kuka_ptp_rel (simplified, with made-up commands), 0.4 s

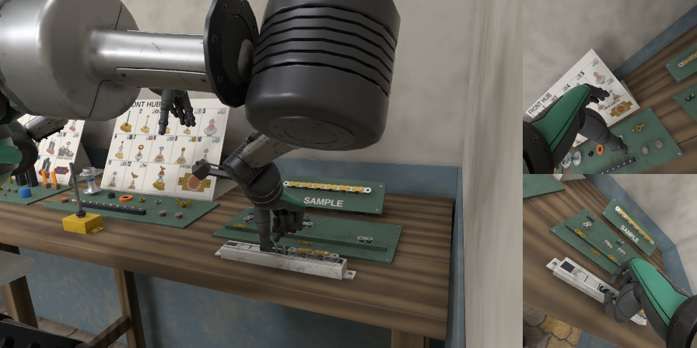R joints 26 88 -51 128 33 -45 63, 405 -309 32, 0 0 -100, 100 1 0, 8, tips 18 31 106, 18 64 108, 6 45 63, -10 42 56, -22 42 51. L joints 58 3 -34 88 12 -100 34, 590 24 223, 0 0 -100, -100 0 0, 96, tips 15 12 123, 21 -106 124, 4 -106 125, -13 -107 122, -28 -104 102. Torso joints 285. Base. Camera -210 -598 370, 86 43 -28, 43 -90 -6

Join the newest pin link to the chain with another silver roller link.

R: PTP_REL {A1 3.49, A2 -6.63, A3 2.31, A4 -7.06, A5 6.38, A6 -2.85, A7 -9.26}
R: GRIP(7.1)
R: SET_middle({middle_x 0.0, middle_y -0.3, middle_z 8.7})
R: SET_ring({ring_x 0.6, ring_y -1.3, ring_z 5.5})
R: SET_little({little_x 0.5, little_y -2.6, little_z 7.1})
L: PTP_REL {A1 0.06, A2 -0.06, A3 -0.02, A4 -0.20, A5 -0.01, A6 0.09, A7 -0.02}
